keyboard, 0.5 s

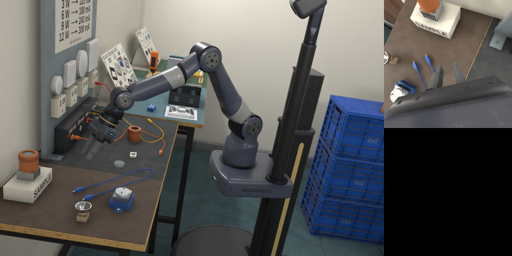R -275 613 1213, -42 86 -28, -58 -2 82, 26. Base. Camera 704, 5 36 93, 99 -13 0

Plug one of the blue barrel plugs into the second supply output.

> d9 f45 s68 q10
